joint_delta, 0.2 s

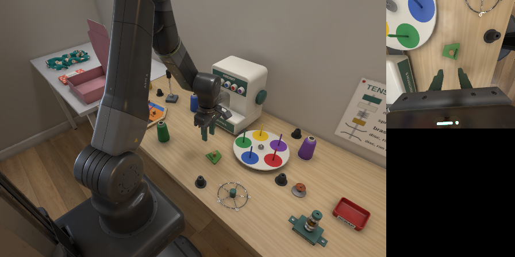R joints -18 40 106 1 33 -78, 457 63 106, 0 1 -100, -100 -10 0, 36. Torso joints 478. Base. Camera -7 -390 709, 49 57 -66, 73 -68 -5

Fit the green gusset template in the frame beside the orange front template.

R544531510501461350500 B500500500
